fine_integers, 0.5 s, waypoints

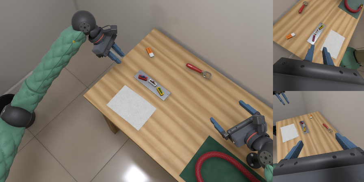R 521 -668 243, 81 25 -53, 41 -89 22, 110. L 808 -284 192, -25 -56 -79, -91 41 0, 28. Camera 319 -328 967, 39 -2 -92, -6 -100 0
52134,-66845,24292,-26287,-7448,-15164,11000,80770,-28432,19196,13834,-21330,4770,2800

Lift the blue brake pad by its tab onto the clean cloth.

52093,-66780,24332,-26284,-7466,-15188,11000,79687,-37908,8249,13733,-21511,4719,2801
